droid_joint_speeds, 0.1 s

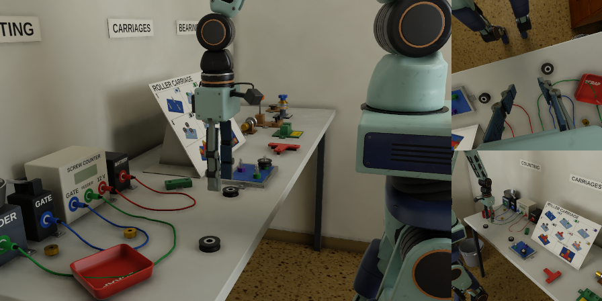R joints -15 25 -2 133 1 21 13, 365 79 923, 0 -1 -100, 0 100 -1, 59. Torso joints 431. Base. Camera 68 826 1206, 34 -90 -28, -94 -35 -3

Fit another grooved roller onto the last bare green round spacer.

[-0.54, 0.34, -0.01, -0.22, 0.04, -0.12, 0.49, 0.58, -0.001, 0.000, 0.000, 0.00]
